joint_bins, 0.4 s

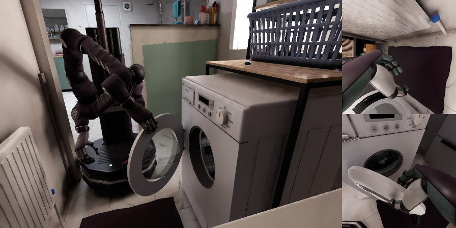R joints -27 55 5 79 12 34 -13, 569 178 688, -43 21 -88, 71 67 -19, 37, tips 15 16 139, 21 68 140, 4 68 141, -13 67 136, -27 65 120. L joints -5 82 32 117 -126 75 84, 442 -111 486, 7 50 -86, -78 56 26, 42, tips 15 -13 139, 21 -71 140, 4 -71 140, -12 -71 136, -28 -74 120. Torso joints 302. Camera 1359 79 1051, -90 25 -36, 27 96 -2

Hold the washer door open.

128 127 128 128 128 129 129 49 128 128 128 128 128 128 128 128 128 128 128 128 128 128 128 185 108 149 163 143 79 114 96 128 128 128 128 128 128 128 128 128 128 128 128 128 128 128 126
